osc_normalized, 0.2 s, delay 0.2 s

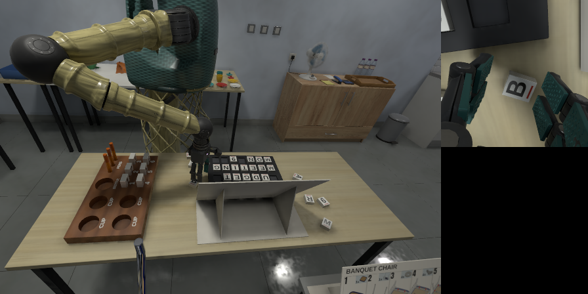R 301 -515 68, 0 0 -100, -10 -100 0, 58. Base. Camera 503 -1145 705, -15 79 -59, 96 25 9

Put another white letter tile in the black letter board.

[-0.025, -0.008, -0.047, 0.000, 0.000, 0.000, -0.04, 0.000, 0.000, 0.000]
